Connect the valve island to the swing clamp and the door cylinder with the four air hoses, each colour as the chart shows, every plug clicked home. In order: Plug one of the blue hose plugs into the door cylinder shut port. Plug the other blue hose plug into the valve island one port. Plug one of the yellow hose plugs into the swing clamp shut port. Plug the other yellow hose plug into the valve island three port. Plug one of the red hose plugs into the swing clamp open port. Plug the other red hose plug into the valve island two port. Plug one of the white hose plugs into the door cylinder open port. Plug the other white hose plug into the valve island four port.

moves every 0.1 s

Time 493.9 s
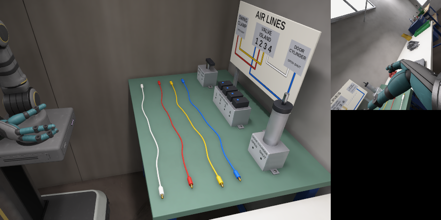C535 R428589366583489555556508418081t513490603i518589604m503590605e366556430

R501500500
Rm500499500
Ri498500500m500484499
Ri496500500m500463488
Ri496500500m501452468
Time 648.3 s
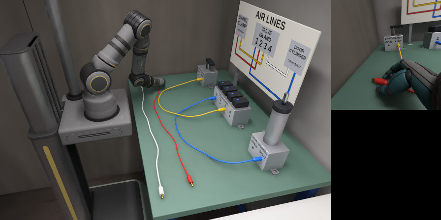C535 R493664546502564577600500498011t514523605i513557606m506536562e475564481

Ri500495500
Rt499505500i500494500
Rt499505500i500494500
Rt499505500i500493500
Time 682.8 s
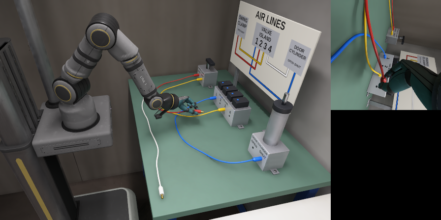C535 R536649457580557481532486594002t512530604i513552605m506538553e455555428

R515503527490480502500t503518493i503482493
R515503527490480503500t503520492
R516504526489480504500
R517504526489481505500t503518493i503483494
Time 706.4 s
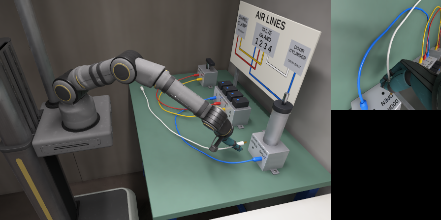C535 R569655405577561479482552584000t508535603i514540604m505538552e472579419

hold
hold
R500500500
hold
R501500500
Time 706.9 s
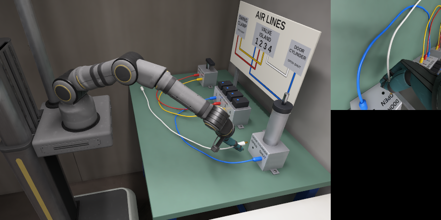C535 R570655405577561479482552584000t508536603i515540604m505538552e473581419

R503503497500500504500
R506507495499500508500
R507511494498499511500
R507511495497499511500
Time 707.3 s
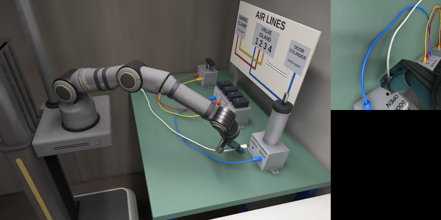C535 R572658403571567479477551583000t508536603i515540604m505538552e476588419

R504507496
R502503499499500504500
R500501500
R500500500
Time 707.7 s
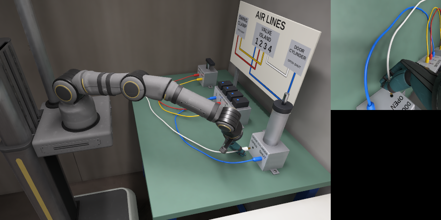C535 R572660403567571478474551582000t508536603i515540604m505538552e478596419

hold
hold
R499499501 B501499500
R497499503 B502497500
R495500506 B504494500
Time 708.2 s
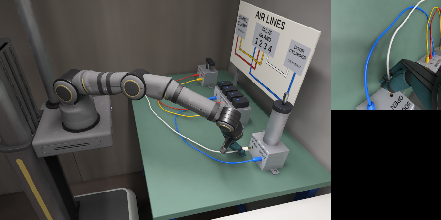C535 R573660403567571478474551582000t508536603i515540604m505538552e478595419

R492500507 B505492500
R490500509 B507491500
R488499510 B508490500
R488500512t505507498i501494497e492477503 B508488500
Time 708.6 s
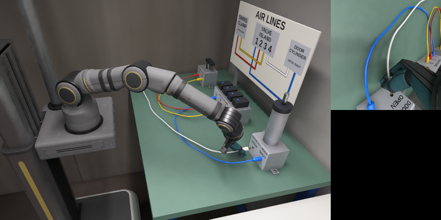C535 R573660403567570478474551582000t508536603i515540604m505538552e481587418

R487500512t505506499i501495498 B508488500
R487500512 B508488500
R487499512 B508488500
R488500511 B508489500
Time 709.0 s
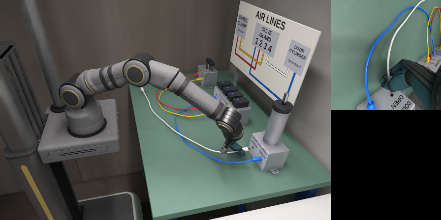C535 R573660402567570478474551582000t508536603i515540604m505538552e482580415

R489500510i500494498 B507490500
R491500509 B506492500
R493499507t505506498 B504494500
R495499505t505508498i501492497 B503496500
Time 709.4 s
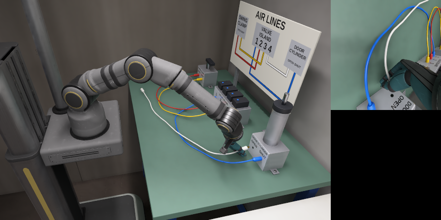C535 R573660403567571478474551582000t508536603i515540604m505538552e484576413

hold
Rt506509498
Ri502492497
Rt506510498
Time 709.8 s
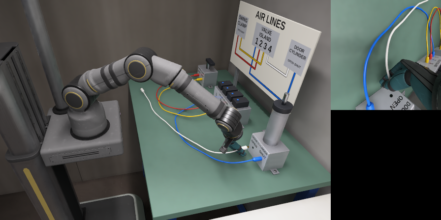C535 R573660403567571478474551582000t508537604i516538604m505538552e484575413

hold
Ri499493497
Rt504510497i498491496
Rt505512496i499489495
